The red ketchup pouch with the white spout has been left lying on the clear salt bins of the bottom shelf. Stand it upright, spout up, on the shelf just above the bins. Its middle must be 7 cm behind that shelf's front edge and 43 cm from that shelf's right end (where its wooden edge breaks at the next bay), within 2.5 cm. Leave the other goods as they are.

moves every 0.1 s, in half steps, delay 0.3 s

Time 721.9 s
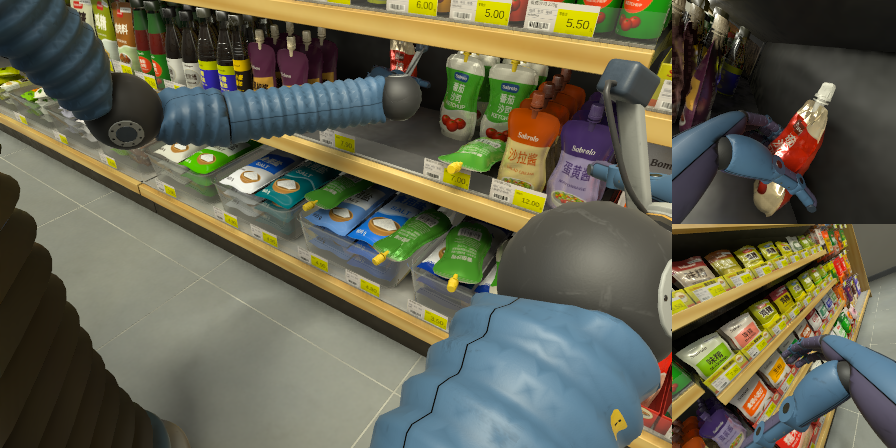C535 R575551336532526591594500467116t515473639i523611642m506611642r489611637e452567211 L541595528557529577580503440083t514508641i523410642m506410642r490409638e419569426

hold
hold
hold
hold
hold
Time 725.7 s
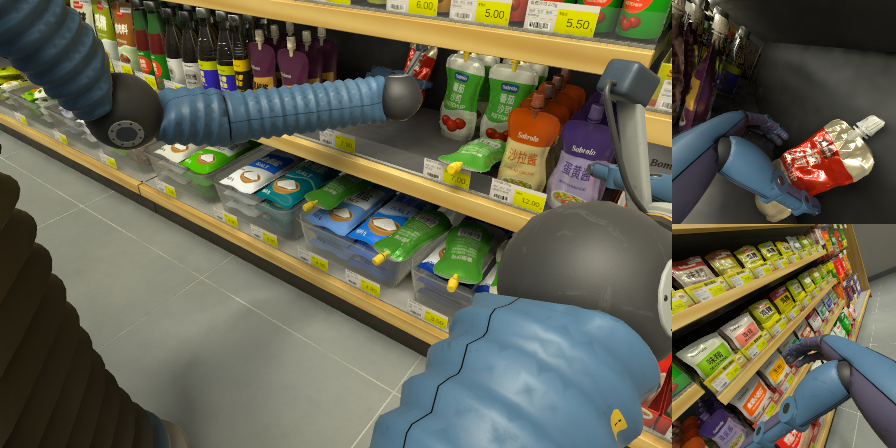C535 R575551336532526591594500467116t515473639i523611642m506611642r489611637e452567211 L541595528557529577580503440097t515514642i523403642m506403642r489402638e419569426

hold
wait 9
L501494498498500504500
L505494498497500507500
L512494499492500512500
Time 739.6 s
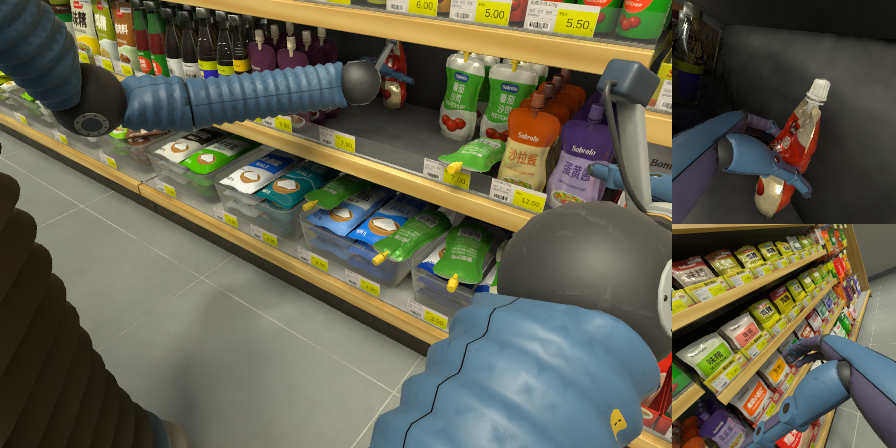C535 R575551336532526591594500467116t515473639i523611642m506611642r489611637e452567210 L537595535573536558560507420045t514494644i523434643m506434643r489424638e401569437

L496496498t500492501i500506499m499503498
L497498497499496497500t500495501i500505499
Lt500496500i500504499
L498496499t500496500i500504499m500503499
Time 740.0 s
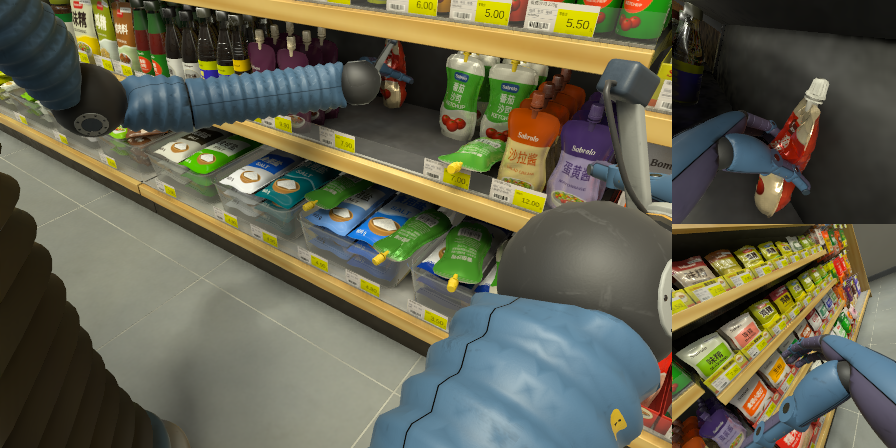C535 R575551336532526591594500467116t515473639i523611642m506611642r489611637e452567210 L536595535573536558560507420041t515490644i523434642m507434643r489424638e401569436

Lt501496500
hold
hold
Lt500494501
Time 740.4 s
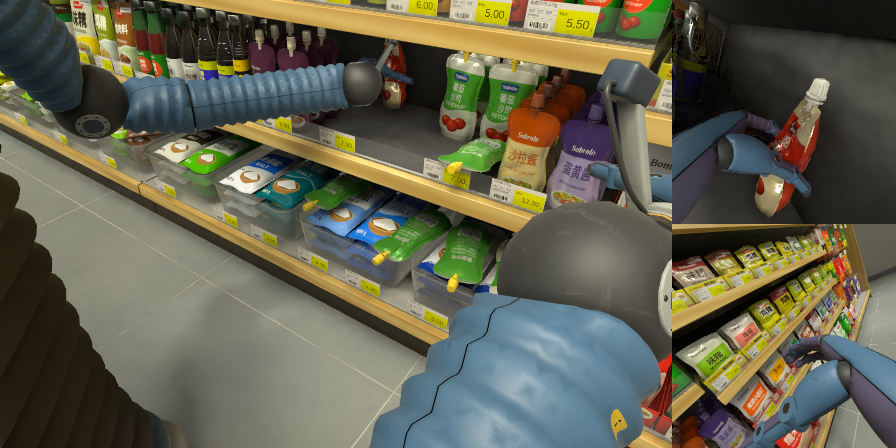C535 R575551336532526591594500467116t515473639i523611642m506611642r489611637e452567210 L536595535572535559561506421044t514493644i523433643m506433643r489424638e402569436

L499496497i499497499m500497499r500496500
Li499495501r501494501
Li499494501m500495501
Li499494501m500495501r500494501
Li499494501m500495501r500494500
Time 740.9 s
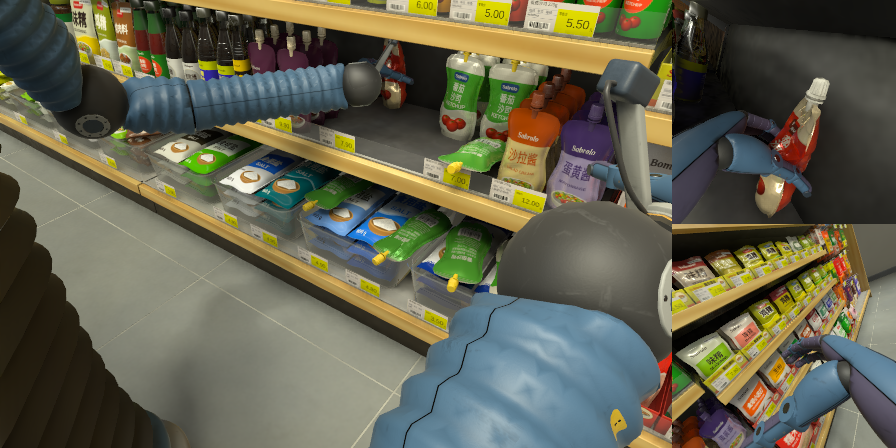C535 R575551336532526591594500467116t515473639i523611642m506611642r489611637e452567210 L536596535572536559561506421049t515493644i522428643m506429643r490420638e402569436

Li500494501m500496500r500494500
Li500494500m500497499r500494500
Li500495500m500497499r500494500
Li500495500m500497499r500494500
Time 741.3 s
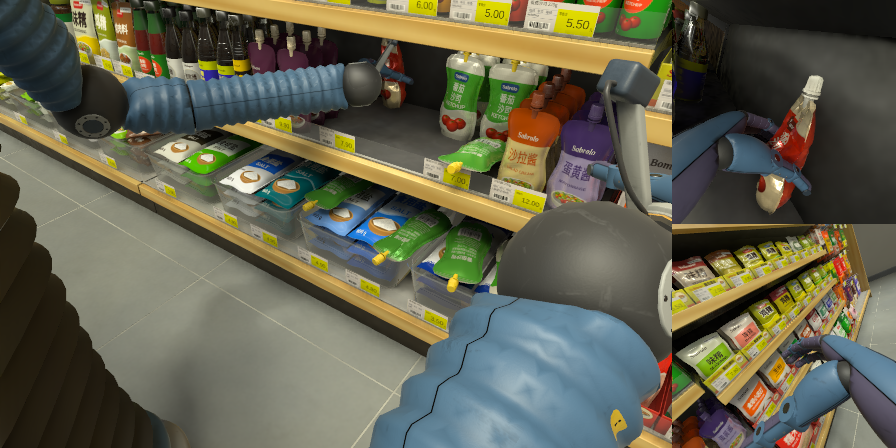C535 R575551336532526591594500467116t515473639i523611642m506611642r489611637e452567211 L536596535572536559561505421057t516491644i522419645m506420645r490413639e402569435

Li501495500m500496500r500494500
Lm500496499r500494500
Li501496499m500496499r500495500
Li500496499m500497499r500496499
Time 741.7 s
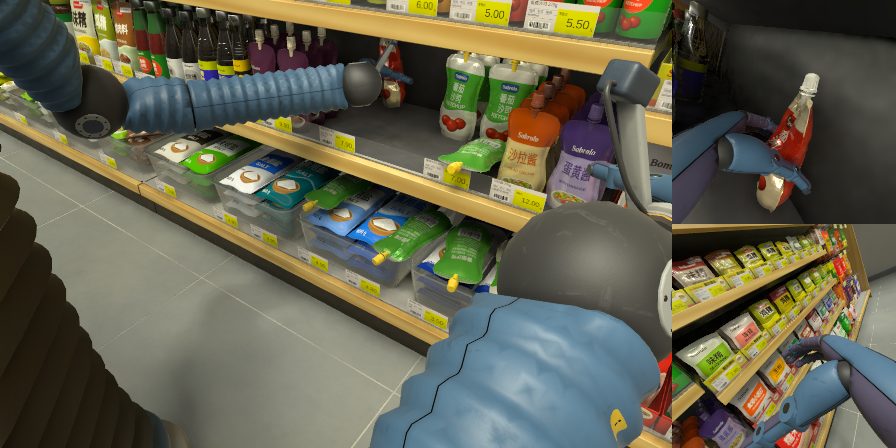C535 R575551336532526591594500467116t515473639i523611642m506611642r489611637e452567210 L536596535572536559561505421062t516490644i522411644m506414644r490405639e402569435

Li500496499m500496499r500496499
Li500496499m500496499r500496499
Li501496499m500496499
Li501495499m500495500
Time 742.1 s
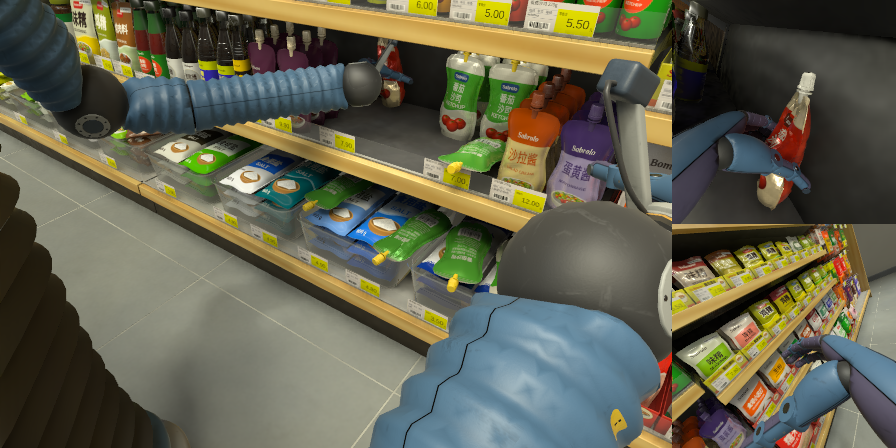C535 R575551336532526591594500467116t515473639i523611642m506611642r489611637e452567210 L536596535572536559561505421067t516489645i522406643m506408643r490398638e402569435

Lm500495500
Li500498500m500496500
hold
hold
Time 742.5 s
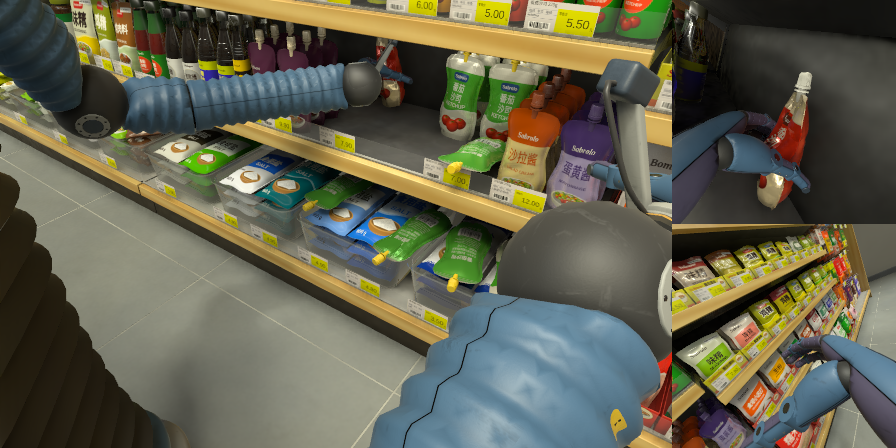C535 R575551336532526591594500467116t515473639i523611642m506611642r489611637e452567211 L536596535572536559561506421072t516488645i523400642m506402643r490396638e402569435

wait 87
L497494501500498500500
hold
L496494500
hold
